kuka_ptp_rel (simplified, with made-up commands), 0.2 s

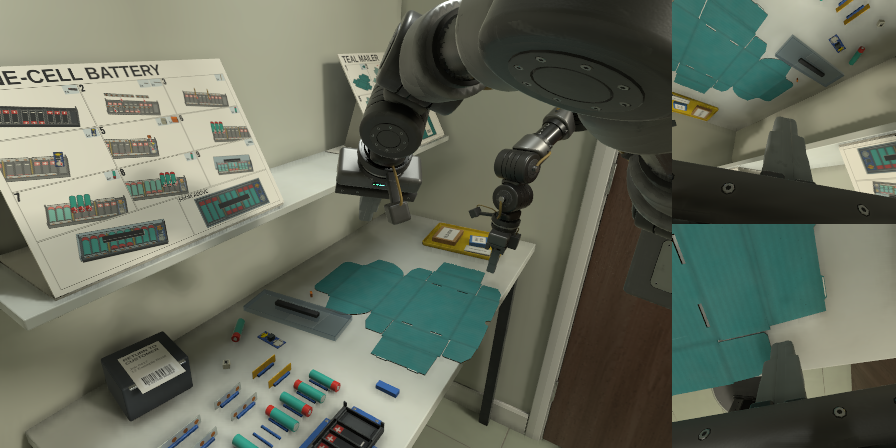R joints 94 15 -124 103 -54 -9 -23, 497 -133 51, 10 3 -99, 31 -95 0, 0. L joints 7 118 -2 133 -38 11 103, 436 405 367, 52 -30 -80, 63 76 12, 0. Torso joints 773. Base. Camera -9 839 613, 70 -59 -39, -64 -77 0

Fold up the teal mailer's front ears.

R: PTP_REL {A1 0.08, A2 -0.02, A3 0.03, A4 0.08, A5 -0.06, A6 0.03, A7 0.09}
R: GRIP(0.1)
L: PTP_REL {A1 0.49, A2 -0.18, A3 -0.50, A4 0.24, A5 0.47, A6 -0.05, A7 -0.67}
